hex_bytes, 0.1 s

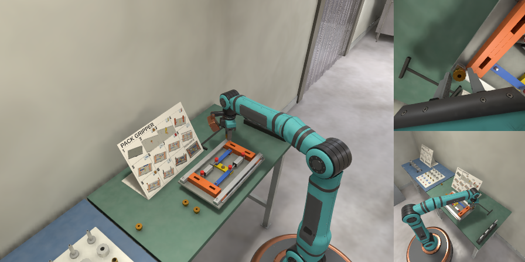R 144 1023 1214, 0 100 0, 14 0 -99, 38. Base. Camera 1130, -1 63 77, 100 2 0

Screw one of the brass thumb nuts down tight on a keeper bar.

80080080080180254EA6E800800800
